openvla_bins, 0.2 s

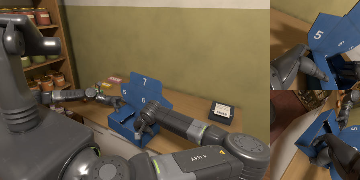R 59 215 767, 42 68 60, -75 -11 65, 42, tips 15 20 124, 24 76 125, 7 78 125, -10 41 62, -21 40 56. L -61 113 905, 66 64 -39, -67 27 -69, 96, tips 29 15 121, 23 -96 126, 6 -106 125, -9 -40 66, -21 -39 60. Base. Camera 1469, 1 -87 -49

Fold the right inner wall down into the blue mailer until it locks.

130 130 128 126 132 125 65 128 132 127 128 125 127 128 125 127 128 128 127 128 128 128 128 128 128 128 128 128 230 128 128 128 128 127 128 128 128 128 128 128 128 128 128 128 128 128 128
